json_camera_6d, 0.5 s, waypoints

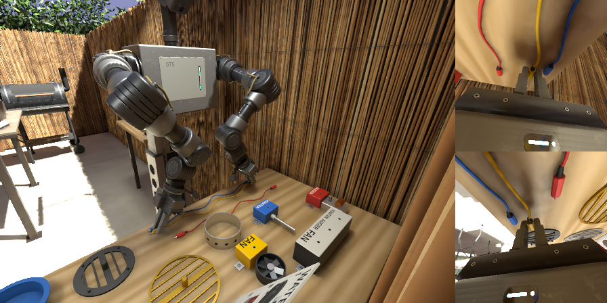R -226 250 665, -37 93 3, 68 29 -67, 13. L 111 134 937, 39 67 64, -65 -29 70, 14. Base. Camera 1346, 0 -92 -39
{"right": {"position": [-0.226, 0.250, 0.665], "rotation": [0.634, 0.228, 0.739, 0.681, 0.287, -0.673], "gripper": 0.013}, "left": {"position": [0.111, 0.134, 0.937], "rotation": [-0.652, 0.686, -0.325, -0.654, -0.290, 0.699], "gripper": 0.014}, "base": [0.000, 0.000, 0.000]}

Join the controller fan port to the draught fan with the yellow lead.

{"right": {"position": [-0.193, 0.182, 0.625], "rotation": [0.774, 0.145, 0.617, 0.599, 0.150, -0.787], "gripper": 0.000}, "left": {"position": [0.127, 0.081, 0.860], "rotation": [-0.563, 0.655, -0.504, -0.717, -0.083, 0.692], "gripper": 0.000}, "base": [0.000, 0.000, 0.000]}
